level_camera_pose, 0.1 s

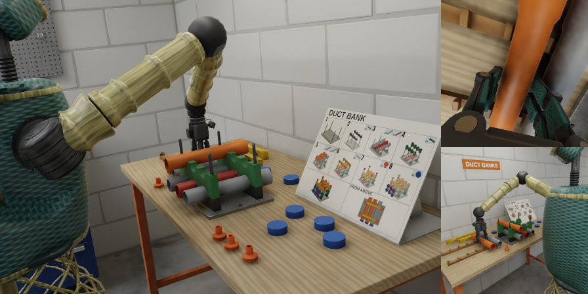R -125 476 1659, 0 100 0, 43 0 -90, 53. Base. Camera 526, -3 25 97, 99 10 0
R469619665500600500543500410053 B500500500

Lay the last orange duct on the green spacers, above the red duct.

R469620665500600500543500410053
